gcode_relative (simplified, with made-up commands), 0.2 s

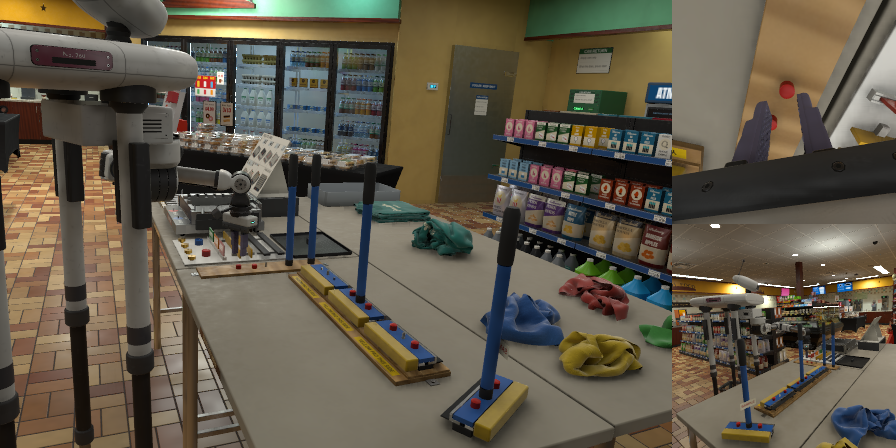R 627 147 70, 0 0 -100, -10 99 0, 27. Base. Camera -419 -1160 583, 73 64 -24, 66 -74 6

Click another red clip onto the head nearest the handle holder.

G91 G1 X0.8 Y1.2 Z-21.2
